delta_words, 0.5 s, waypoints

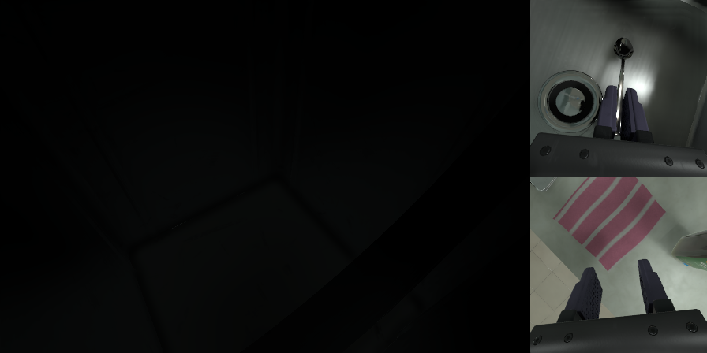R -75 649 503, -50 86 2, 3 0 100, 46. L -609 950 350, 45 80 41, 68 -1 -73, 9. Base. Camera 1756, -1 75 67, 100 1 0

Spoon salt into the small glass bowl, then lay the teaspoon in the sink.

R near 1 L left 7 down 29 near 6 tipnear 1 close 2 B500500500
